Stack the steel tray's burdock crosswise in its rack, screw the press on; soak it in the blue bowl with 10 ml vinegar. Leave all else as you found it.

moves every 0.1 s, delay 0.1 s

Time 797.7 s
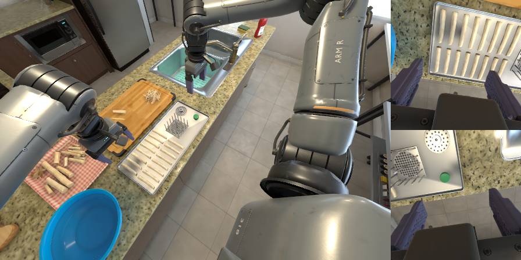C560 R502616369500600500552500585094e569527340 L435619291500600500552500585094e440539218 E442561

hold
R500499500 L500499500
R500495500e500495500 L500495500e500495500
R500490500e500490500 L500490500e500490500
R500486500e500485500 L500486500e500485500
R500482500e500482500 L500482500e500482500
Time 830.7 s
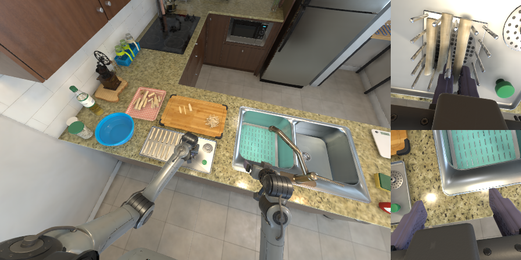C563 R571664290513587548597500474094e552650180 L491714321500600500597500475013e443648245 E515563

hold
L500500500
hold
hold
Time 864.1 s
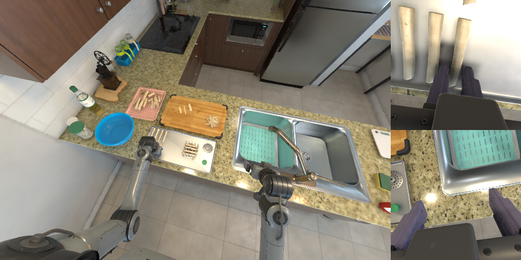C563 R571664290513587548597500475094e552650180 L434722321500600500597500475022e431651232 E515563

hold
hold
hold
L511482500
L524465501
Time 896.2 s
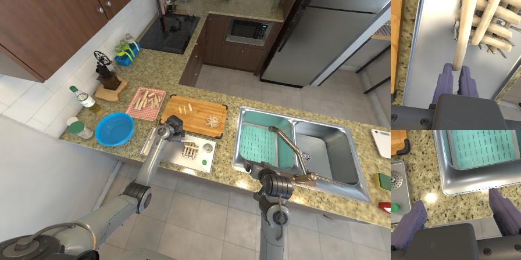C563 R571664290513587548597500474094e552650180 L473702339499600500482500402013e441644256 E515563

hold
L500500501
hold
hold
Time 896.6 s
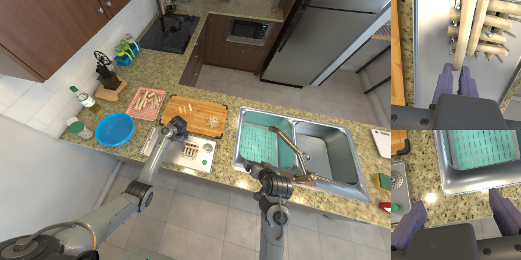C563 R571664290513587548597500475094e552650180 L476703339500600500474500404013e442644257 E515563

L500502500
L501506500
L501515500
L500521500500500500505
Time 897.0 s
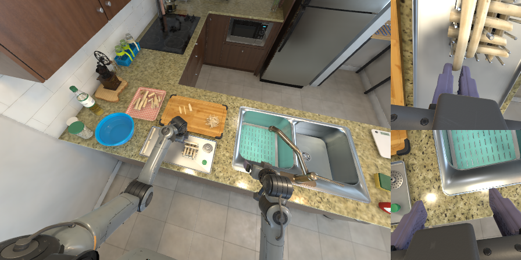C563 R571664290513587548597500475094e552650180 L476704339500600500474500403013e442644257 E515563

L499515500
L500505500
hold
hold
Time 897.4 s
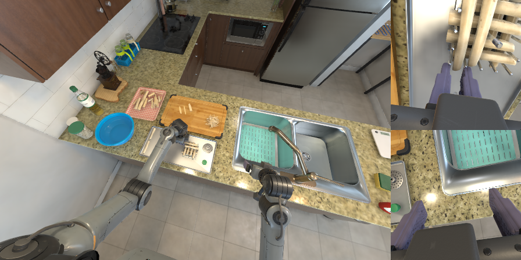C563 R571664290513587548597500475094e552650180 L477710339500600500474500403018e440643258 E515563

hold
L488488500500488500500
L475478499500474500500
L466486496500461500500
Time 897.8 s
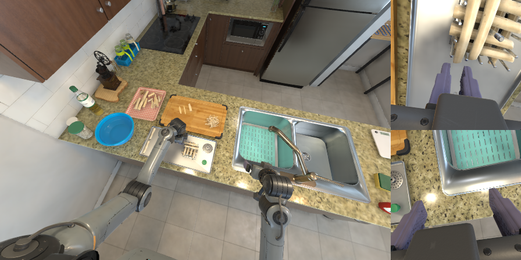C563 R571664290513587548597500475094e552650180 L473706339500600500487500401018e440644257 E515563

L463500493500451500504
L459507492500450500500
L455507492500454500500
L448507491500463501500
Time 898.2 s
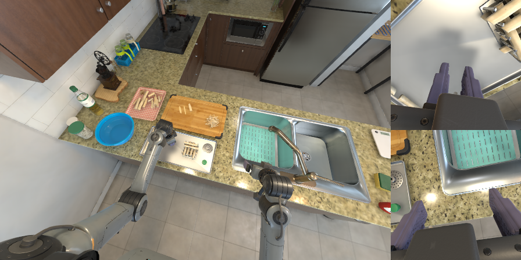C563 R571664290513587548597500475094e552650180 L456706336501600500555500417022e436647248 E515563

L442509489500471501500
L439510488500475500500
L439510489500476500500
L439509489500475500500
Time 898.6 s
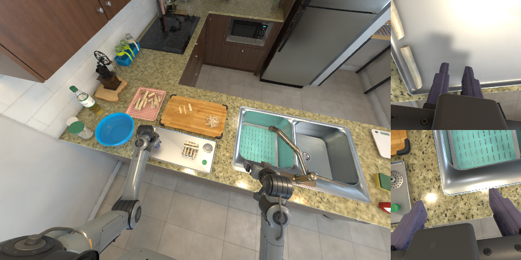C563 R571664290513587548597500475094e552650180 L430710331501600500586500450022e431649241 E515563

L444508490500477501500
L466505493499486501500
L489502498
hold
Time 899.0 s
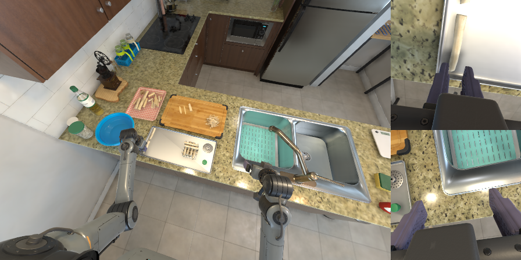C563 R571664290513587548597500475094e552650180 L411712327500600500597500475022e428650239 E515563

hold
L499514500
L499527500
L499523500
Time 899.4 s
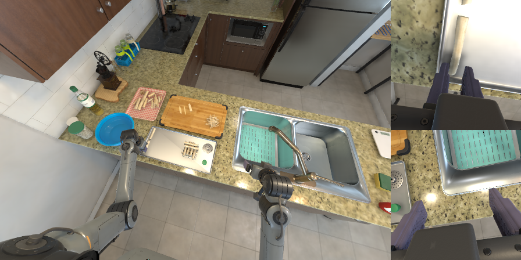C563 R571664290513587548597500475094e552650180 L411717327500600499597500475022e428650239 E515563

L500511501501500500500
L500504501
hold
hold
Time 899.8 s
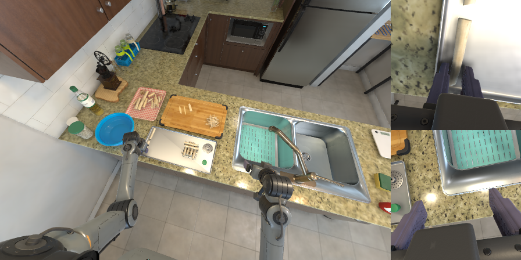C563 R571664290513587548597500475094e552650180 L410722327500600500597500475022e428649240 E515563

L500499500500500500489
hold
hold
hold
hold
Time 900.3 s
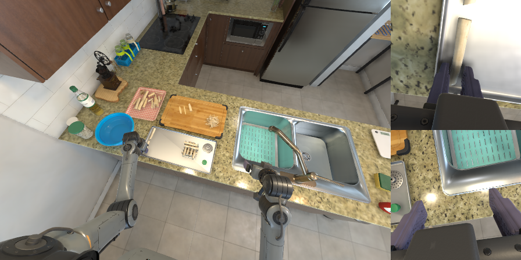C563 R571664290513587548597500475094e552650180 L410722327500600500597500475015e428649240 E515563

hold
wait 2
L514483500500512500500
L529467499500527500500
L543470499500540500500
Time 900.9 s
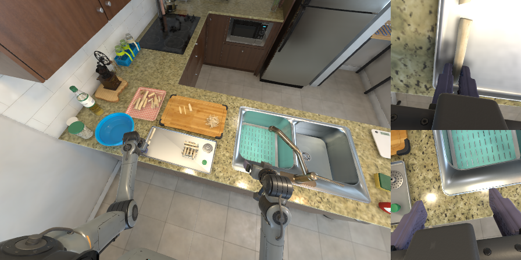C563 R571664290513587548597500475094e552650180 L413719327500600500595500468013e428650239 E515563

L552480499500549500500
L557484499499553500500
L557484499499553500500
L558485499500551499500
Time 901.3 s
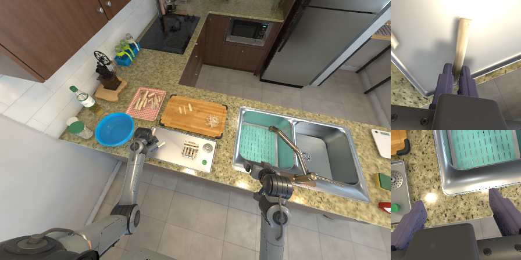C563 R571664290513587548597500474094e552650180 L435708327500600500551500414013e431650237 E515563

L559488499500546499500
L560494498500532500500
L561498499500517500500
L561501499500510499500
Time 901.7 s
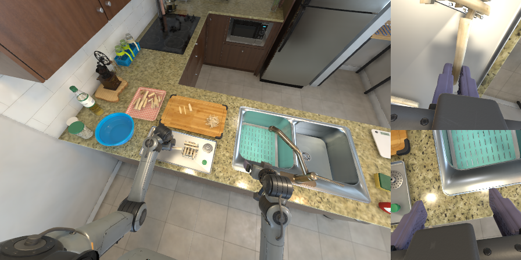C563 R571664290513587548597500474094e552650180 L461703326499600500487500401013e437649241 E515563

L557501499500508499500
L535501499500505499500
L511500500
hold
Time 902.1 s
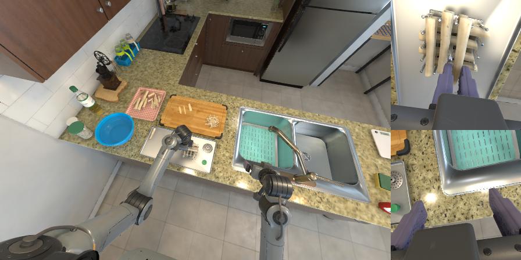C563 R571664290513587548597500474094e552650180 L483703326500600500474500403013e442647247 E515563

hold
L500503499
L499506499
L498511500
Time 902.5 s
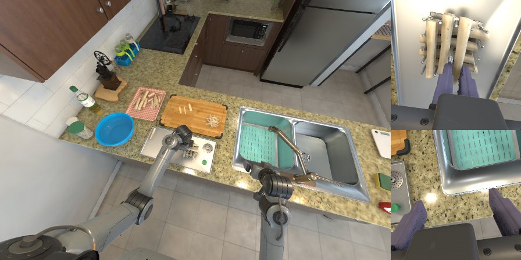C563 R571664290513587548597500475094e552650180 L484704326501600500474500403013e442647247 E515563

L499513500500500500505
L500508500
L500503500
hold
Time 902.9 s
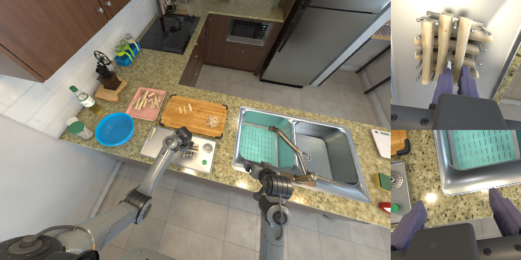C563 R571664290513587548597500475094e552650180 L483708326500600500474500403017e441647247 E515563

hold
hold
L500489500
L496481501500499500500
L477489507500491500500
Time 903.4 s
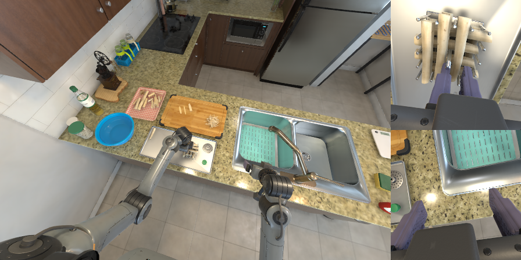C563 R571664290513587548597500475094e552650180 L483706326500600500474500403018e441647247 E515563

L455502514499482500500
L445508517500479501500
L446508518500479501500
L447508517500479500500
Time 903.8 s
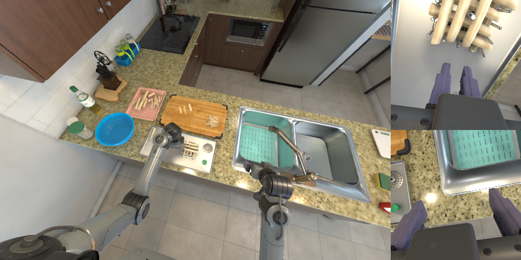C563 R571664290513587548597500475094e552650180 L467705331500600500496500400018e438648246 E515563

L447508518500477500504
L448508516500470500500
L451507516501463500500
L454507515500457501500
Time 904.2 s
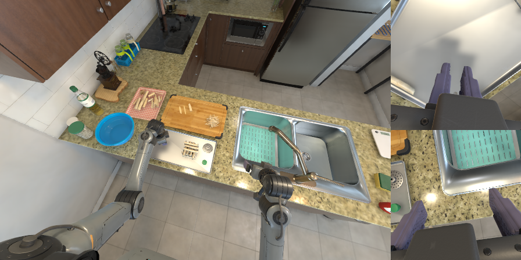C563 R571664290513587548597500475094e552650180 L443709338501600499534499406022e433647250 E515563

L456506514500453501500
L455506514500451501500
L459506512500454500500
L475503509501472500500
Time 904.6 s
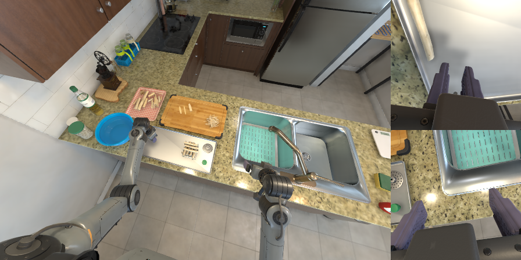C563 R571664290513587548597500475094e552650180 L423712344500600499587499451022e428645255 E515563

L492501503500491501500
hold
hold
L499515500
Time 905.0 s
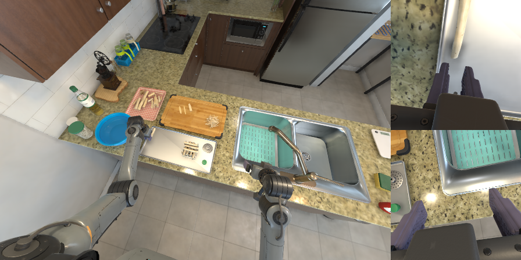C563 R571664290513587548597500475094e552650180 L416713347500600500597500475022e427644258 E515563

L498529500e504497507
L499524500
L501511501
L500504500
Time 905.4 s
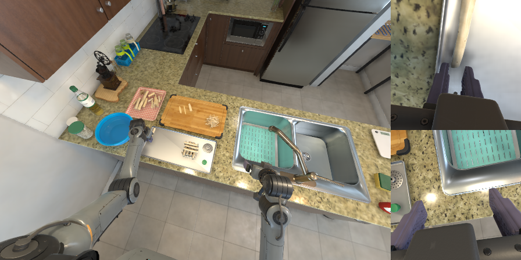C563 R571664290513587548597500474094e552650180 L416721347500600500597500475022e428643261 E515563

hold
L500500500
L500500500500500500489
hold
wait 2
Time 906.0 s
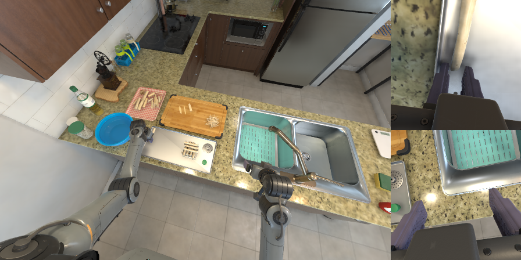C563 R571664290513587548597500475094e552650180 L416722347500600500597500474022e428643261 E515563

hold
hold
hold
hold
L509483496500511500500
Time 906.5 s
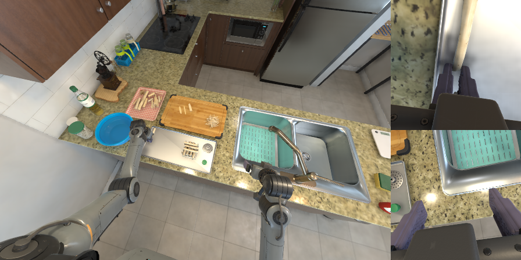C563 R571664290513587548597500475094e552650180 L416722347500600500597500474013e428643261 E515563

L520467492500524500500
L531471487500536500500
L538480484500546499500
L542484482500550499500
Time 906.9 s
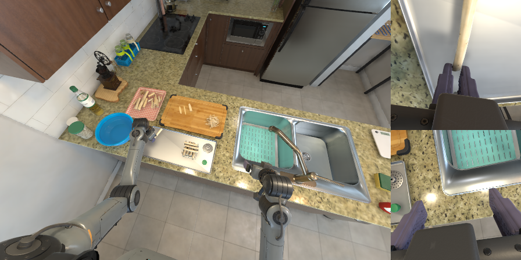C563 R571664290513587548597500475094e552650180 L426711343500600500578500437013e429646254 E515563

L543485482500551500500
L542486482500551500500
L543488482499548500500
L547492481499536500500
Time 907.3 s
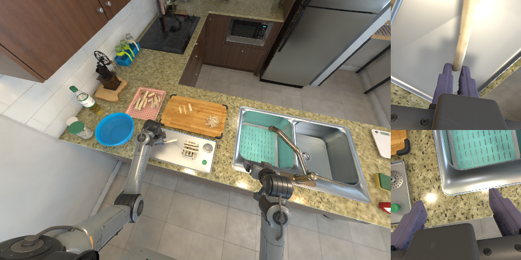C563 R571664290513587548597500475094e552650180 L444704335500600500511500401013e433648246 E515563

L551496479500522499500
L553499478500514499500
L550501479500510500500
L530501488500506500500
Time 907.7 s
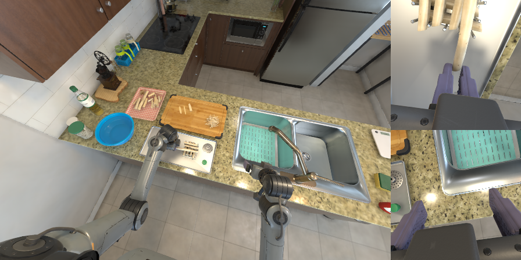C563 R571664290513587548597500474094e552650180 L467703325500600500477500403013e438649242 E515563

L509501496
hold
hold
hold
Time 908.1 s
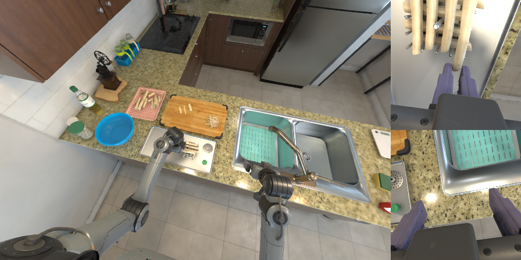C563 R571664290513587548597500475094e552650180 L472703323500600500474500404013e439649241 E515563

hold
L499500501
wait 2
L499500500
hold
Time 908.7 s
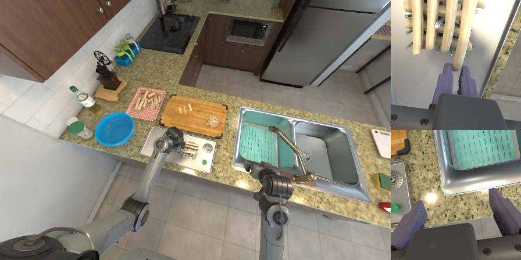C563 R571664290513587548597500475094e552650180 L472703324500600500474500403013e439649241 E515563

hold
L500502500
L500506500500501500500
L500513500
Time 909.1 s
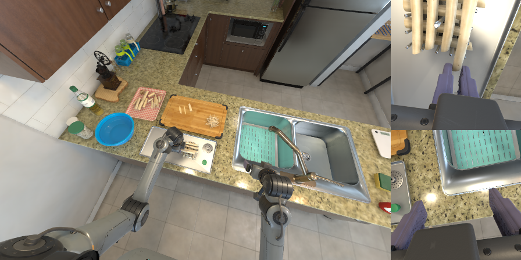C563 R571664290513587548597500475094e552650180 L472704324500600500474500404013e439649241 E515563

L499519500500500500505
L500513500
L500504500
hold
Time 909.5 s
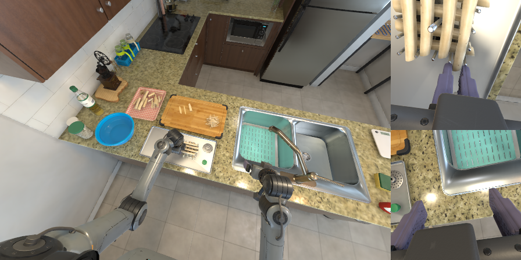C563 R571664290513587548597500475094e552650180 L472710324500600500473500404013e437649242 E515563

hold
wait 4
L501500500
hold
L501500500
